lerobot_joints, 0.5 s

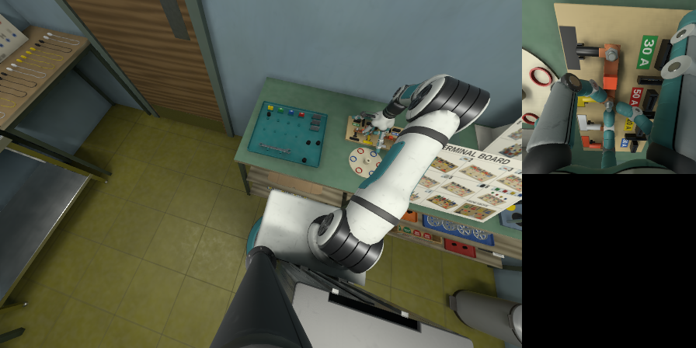R joints 18 58 73 0 49 34, 678 -203 29, 0 0 -100, 61 -79 0, 22, tips 0 -19 133, 114 -36 128, 11 15 133, -11 16 132, -110 -36 132. Torso joints 698. Base. Camera -3 201 818, 35 10 -93, 28 -96 0
{"j1.pos": 18.1, "j2.pos": 57.9, "j3.pos": 73.3, "j4.pos": -0.4, "j5.pos": 48.8, "j6.pos": 34.2, "grip.pos": 14, "thumb_x.pos": 0.0, "thumb_y.pos": -18.8, "thumb_z.pos": 132.6, "index_x.pos": 114.1, "index_y.pos": -36.0, "index_z.pos": 128.2, "middle_x.pos": 11.4, "middle_y.pos": 15.3, "middle_z.pos": 132.7, "ring_x.pos": -11.0, "ring_y.pos": 15.6, "ring_z.pos": 132.1, "little_x.pos": -110.0, "little_y.pos": -35.9, "little_z.pos": 131.9, "t1.pos": 697.8, "forward.pos": 0.0, "left.pos": 0.0, "turn_left.pos": 0.0}

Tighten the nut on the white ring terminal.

{"j1.pos": 19.0, "j2.pos": 55.7, "j3.pos": 73.4, "j4.pos": -0.2, "j5.pos": 50.7, "j6.pos": 17.6, "grip.pos": 14, "thumb_x.pos": 0.0, "thumb_y.pos": -18.5, "thumb_z.pos": 132.2, "index_x.pos": 112.5, "index_y.pos": -36.5, "index_z.pos": 128.6, "middle_x.pos": 11.6, "middle_y.pos": 15.1, "middle_z.pos": 132.6, "ring_x.pos": -11.0, "ring_y.pos": 15.4, "ring_z.pos": 132.1, "little_x.pos": -113.8, "little_y.pos": -36.9, "little_z.pos": 128.1, "t1.pos": 697.7, "forward.pos": 0.0, "left.pos": 0.0, "turn_left.pos": 0.0}
